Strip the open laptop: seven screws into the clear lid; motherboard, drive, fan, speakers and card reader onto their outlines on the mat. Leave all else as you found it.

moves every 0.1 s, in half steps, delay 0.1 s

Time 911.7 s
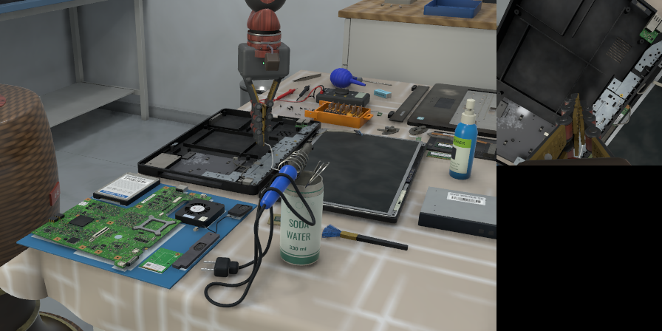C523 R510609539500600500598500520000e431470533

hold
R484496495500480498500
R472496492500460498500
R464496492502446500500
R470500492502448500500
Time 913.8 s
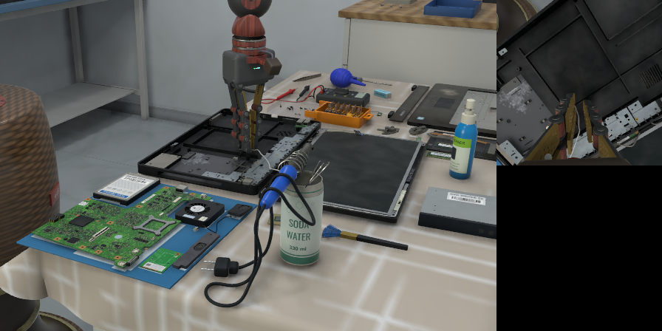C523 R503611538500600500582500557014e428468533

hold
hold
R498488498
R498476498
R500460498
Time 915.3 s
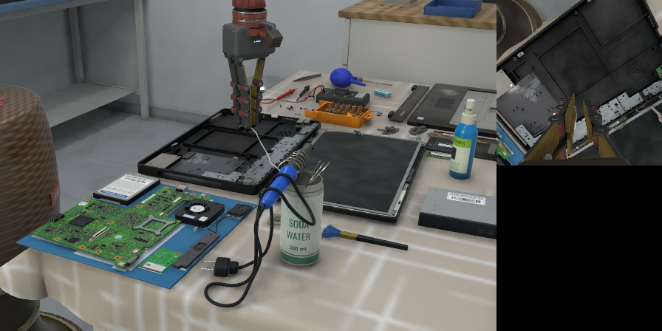C523 R503599538500600500582500557014e422462532

hold
hold
hold
R500518500
R502538502
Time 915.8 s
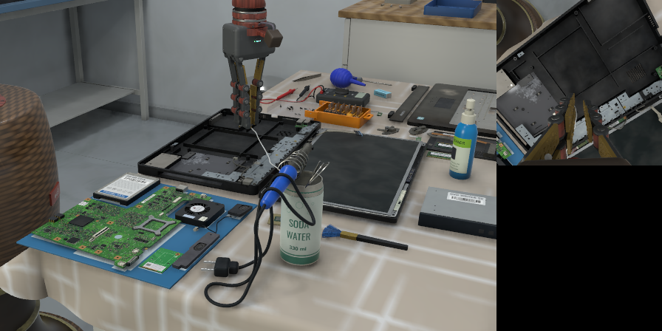C523 R503599538500600500582500557014e422462532

R502548502
R504538500
R500528500
R496522498
R498510498
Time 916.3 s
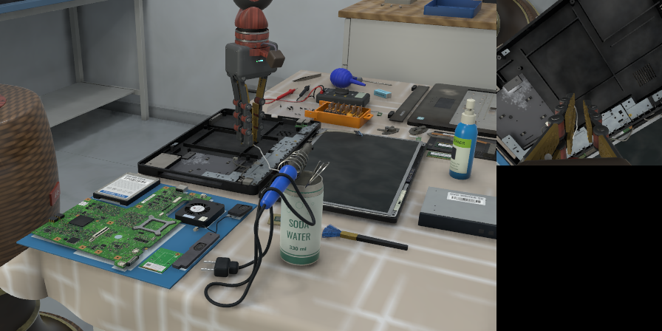C523 R504609538500600500582500557014e428468533

R498502498
hold
hold
R498496498500500500520
hold
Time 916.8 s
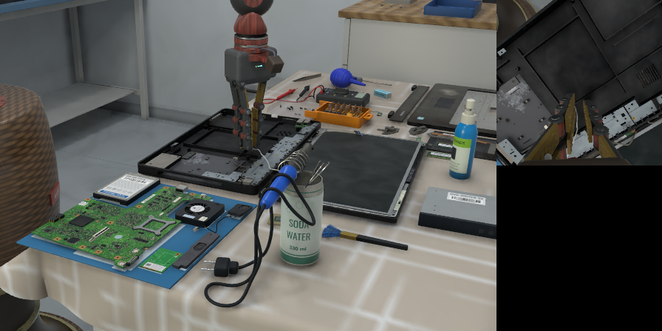C523 R504610538500600500582500557014e428468533

hold
hold
hold
hold
hold
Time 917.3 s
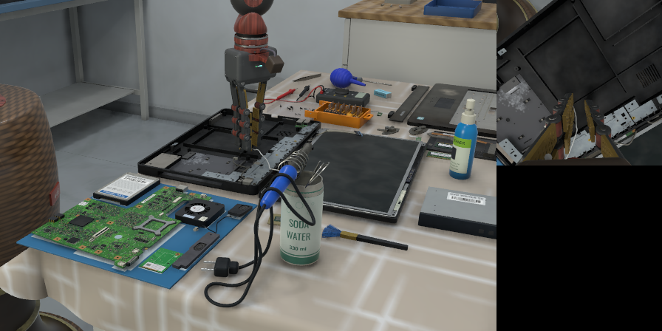C523 R504610538500600500582500557026e428468533

hold
hold
hold
hold
hold
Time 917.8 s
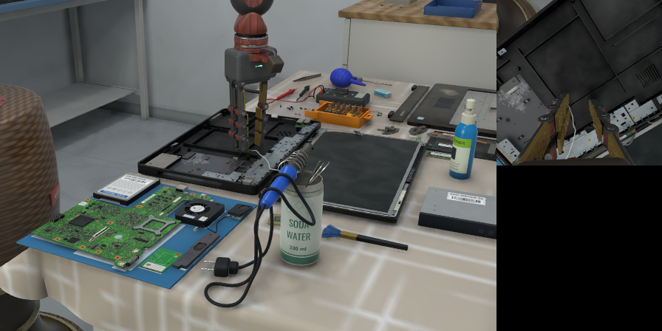C523 R504610538500600500582500557034e428468533

R498498500
R496498504
R493496510
R491494512
R489494511
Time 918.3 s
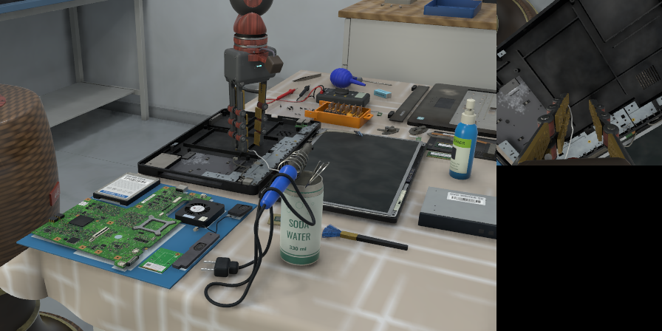C523 R503610540500600500582500557034e428468534

R489496511
R491496510
R494496506
hold
R498496500
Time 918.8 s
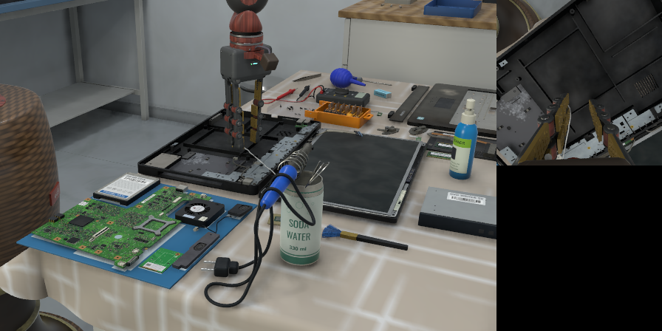C523 R501610542500600500582500557034e427467535

hold
hold
hold
hold
R500496496500516500500
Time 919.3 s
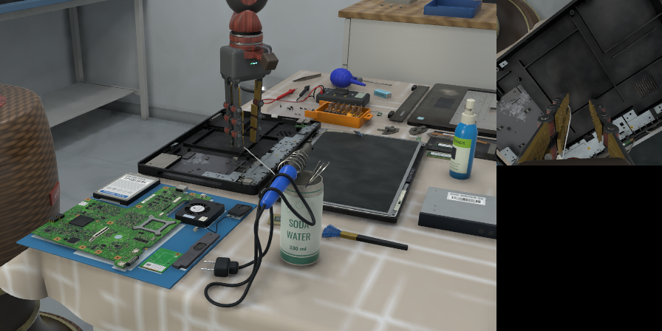C523 R501610542500600500582500557034e427467535

R500496494500530500500
R500496492500538500500
R500496494500540500500
R500496494500540500500
R500496496500540500500
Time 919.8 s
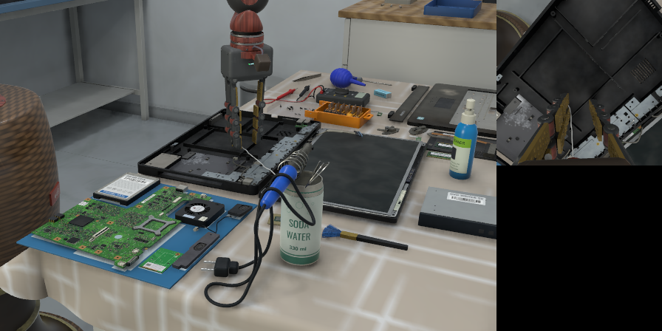C523 R502610541500600500593500535034e427467534

R498496496500538500500
R498496498500538500500
R496496498500536500500
R496496498500532500500
R496496498500520500500
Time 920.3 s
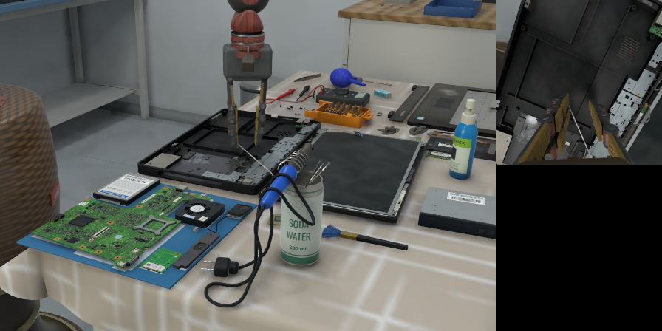C523 R502610541500600500600500499034e427467534

hold
hold
hold
hold
hold
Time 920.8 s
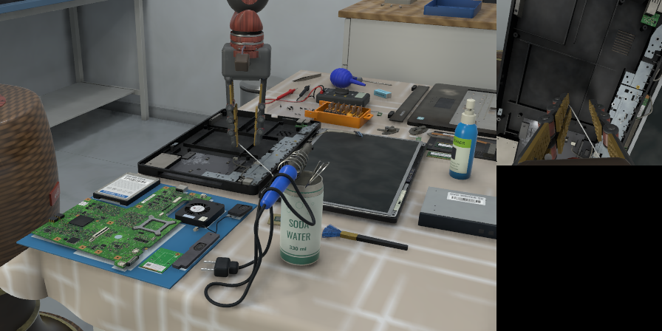C523 R502610541500600500600500494033e427467534

hold
R498496502
R496496504
R496496506
hold
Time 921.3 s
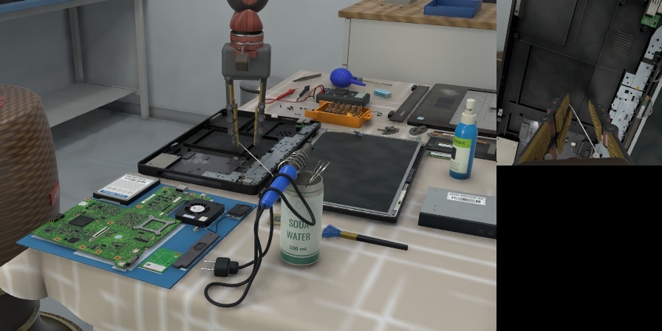C523 R502610541500600500600500494033e427467534

hold
hold
hold
hold
hold
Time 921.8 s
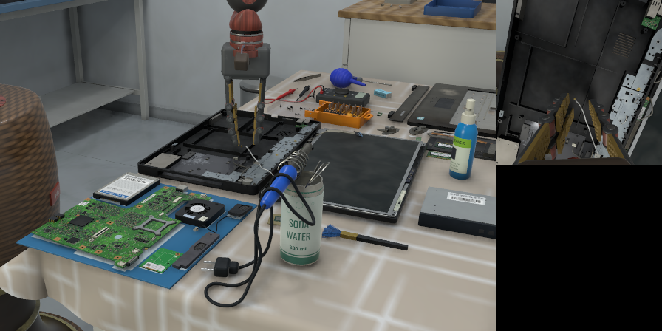C523 R501609542500600500600500494033e427467534

hold
R498464498
R496430496500506500540
R491410487500530498540
R479418477500558500540
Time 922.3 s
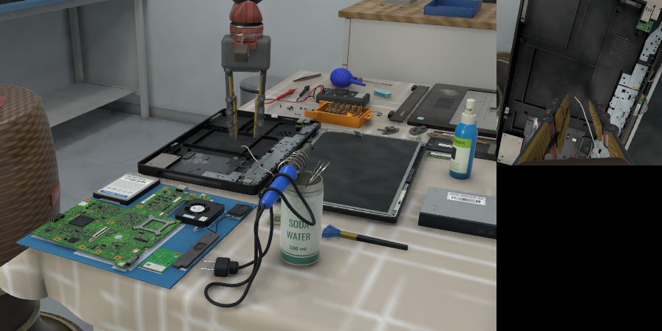C523 R501601541500600500600500490034e421462534

R476428471500584500540
R472438466500598502540
R468444464500604502540
R466444462500604502538
R466444462500604502500
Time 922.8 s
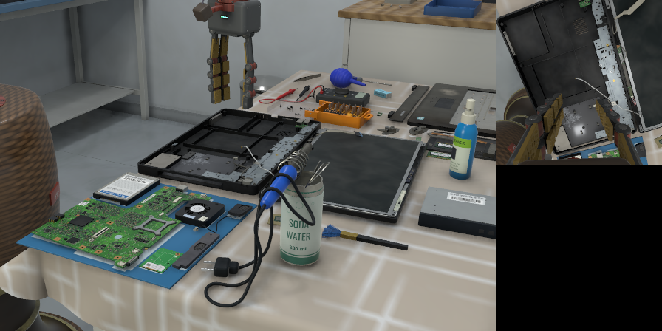C523 R494585534500600500564500423065e408453530

R468444464498604500500
R470450466498596502500
R475454473500584502500
R481468479500560502500
R489478485500536500500
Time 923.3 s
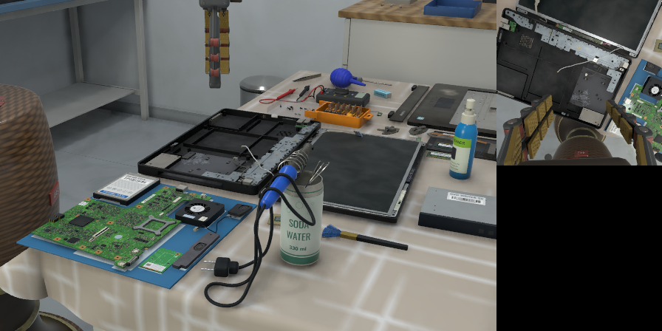C523 R487574527500600500493500400089e399448528

R492490494500516500500
hold
Re504514500
hold
hold
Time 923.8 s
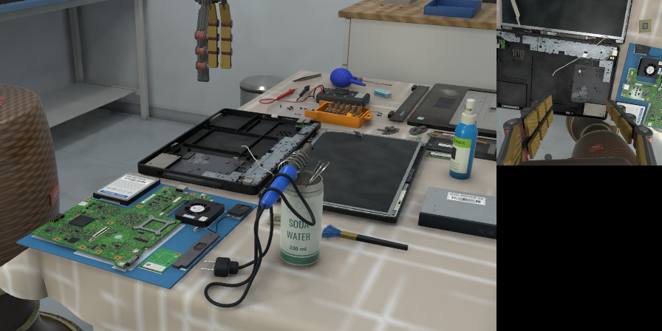C523 R486571525500600500476500403089e396447527

hold
hold
hold
hold
hold
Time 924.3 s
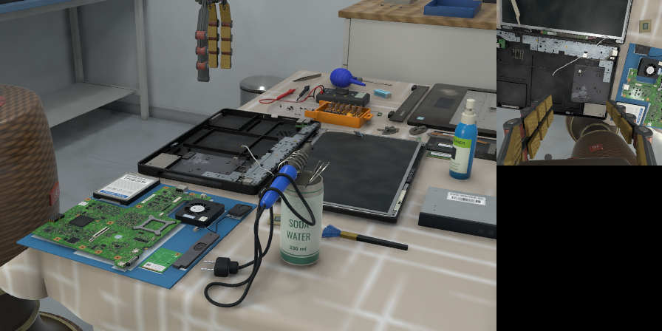C523 R486571525500600500476500403089e396448527

hold
hold
hold
hold
hold
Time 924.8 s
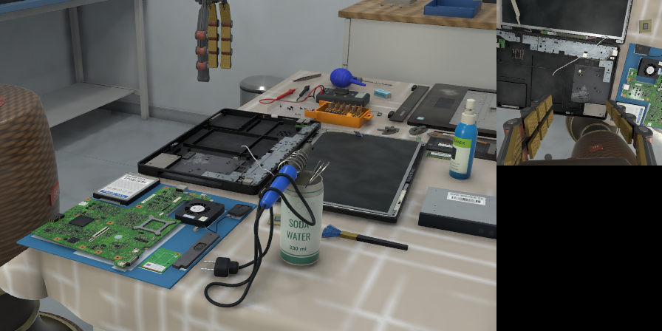C523 R486571525500600500476500403089e396448527

done
